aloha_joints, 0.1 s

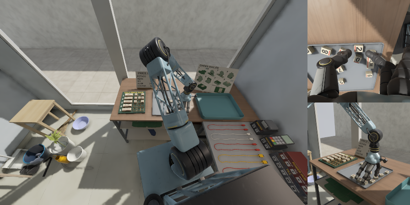R joints -9 56 -51 117 66 45 117, 543 -290 63, -3 1 -100, -93 37 3, 40, tips 0 -33 176, 30 124 157, 0 30 178, -30 124 157. Torso joints 562. Camera 13 181 908, 60 -18 -78, -29 -96 0
[-0.159, 0.972, -0.889, 2.045, 1.144, 0.783, 2.047, 0.26, 0.000, -0.033, 0.176, 0.030, 0.124, 0.157, 0.000, 0.030, 0.178, -0.030, 0.124, 0.157, 0.562]

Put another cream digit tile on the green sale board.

[-0.157, 0.980, -0.882, 2.045, 1.151, 0.773, 2.042, 0.26, 0.000, -0.033, 0.176, 0.030, 0.124, 0.158, 0.000, 0.030, 0.178, -0.030, 0.124, 0.157, 0.562]
